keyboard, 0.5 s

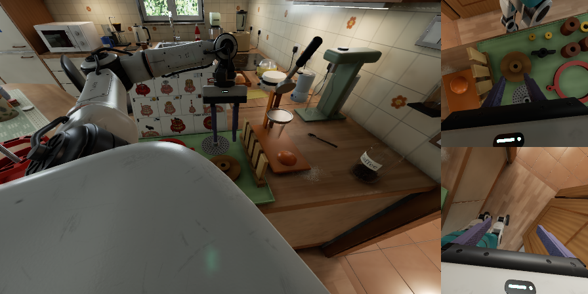R 370 124 -181, 0 100 0, 53 0 -85, 128. L 14 339 397, 2 95 -32, -100 0 -4, 52. Base. Head 58 44. Camera 470, 0 69 72, 100 0 0

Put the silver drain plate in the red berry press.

L> a31 f60 w78 k5 q16 l1
